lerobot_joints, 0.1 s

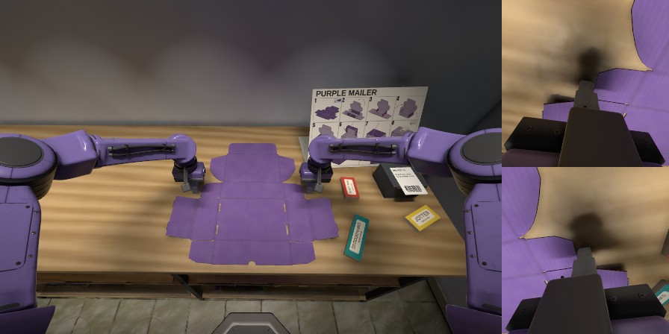R joints 107 27 40 81 -47 -62 56, 562 -211 22, 0 0 -100, -1 -100 0, 0. L joints 104 28 45 81 -50 -65 57, 564 202 22, 0 -1 -100, -1 -100 1, 0. Torso joints 752. Base. Head 0 50. Camera 127 0 664, 64 0 -77, 0 -100 0
{"right_j1.pos": 106.7, "right_j2.pos": 27.2, "right_j3.pos": 39.8, "right_j4.pos": 81.5, "right_j5.pos": -47.1, "right_j6.pos": -61.6, "right_j7.pos": 55.5, "right_grip.pos": 0, "left_j1.pos": 103.9, "left_j2.pos": 28.2, "left_j3.pos": 44.5, "left_j4.pos": 80.6, "left_j5.pos": -49.9, "left_j6.pos": -64.7, "left_j7.pos": 57.3, "left_grip.pos": 0, "t1.pos": 752.4, "forward.pos": 0.0, "left.pos": 0.0, "turn_left.pos": 0.0, "pan.pos": 0.1, "tilt.pos": 50.0}

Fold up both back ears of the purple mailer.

{"right_j1.pos": 105.6, "right_j2.pos": 25.9, "right_j3.pos": 39.7, "right_j4.pos": 80.7, "right_j5.pos": -47.6, "right_j6.pos": -60.3, "right_j7.pos": 55.7, "right_grip.pos": 0, "left_j1.pos": 102.5, "left_j2.pos": 26.7, "left_j3.pos": 44.5, "left_j4.pos": 79.0, "left_j5.pos": -50.1, "left_j6.pos": -63.7, "left_j7.pos": 57.2, "left_grip.pos": 0, "t1.pos": 752.4, "forward.pos": 0.0, "left.pos": 0.0, "turn_left.pos": 0.0, "pan.pos": 0.1, "tilt.pos": 50.0}
